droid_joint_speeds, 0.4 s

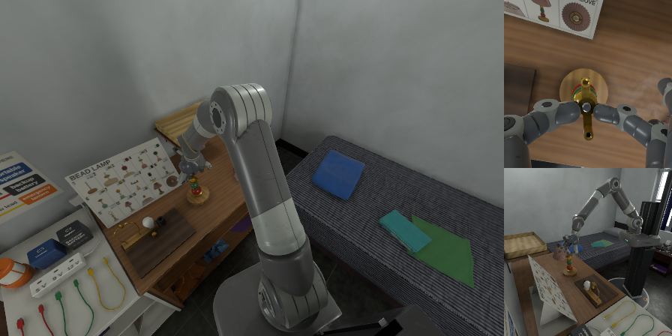R joints 2 36 15 100 -15 29 66, 696 129 941, 31 14 -94, 50 -86 3, 14, tips 0 -21 158, 30 95 176, 0 16 160, -30 95 175. Torso joints 780. Base. Camera 12 122 1649, 62 -29 -73, -43 -90 0

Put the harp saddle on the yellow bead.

[0.00, 0.00, 0.00, 0.00, 0.00, 0.00, 0.00, 0.34, 0.000, -0.142, 0.062, 0.000, 0.063, -0.038, 0.000, 0.162, 0.066, 0.000, 0.052, -0.030, 0.000, 0.000, 0.000, 0.000]
